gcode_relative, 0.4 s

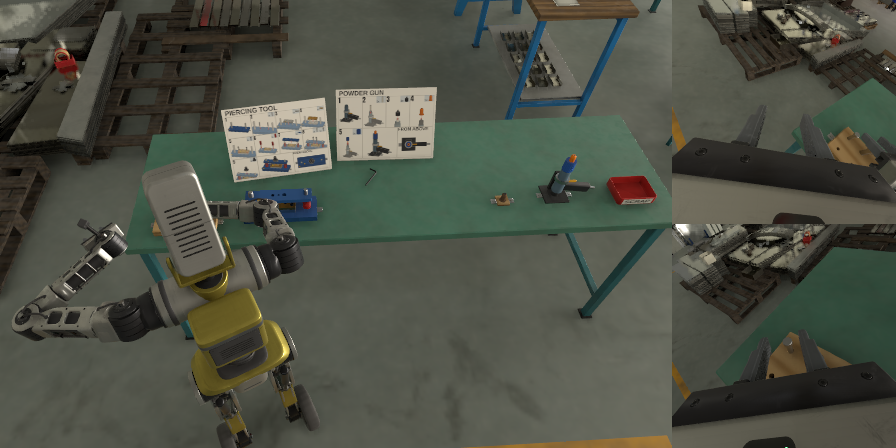R 642 49 124, 81 30 -51, 35 -94 0, 40. L 483 278 247, 79 32 -53, 38 -92 0, 48. Base. Camera -721 5 1518, 55 -28 -79, -46 -89 -1

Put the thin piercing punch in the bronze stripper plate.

T1 G91 G1 X6.9 Y2.7 Z-15.6
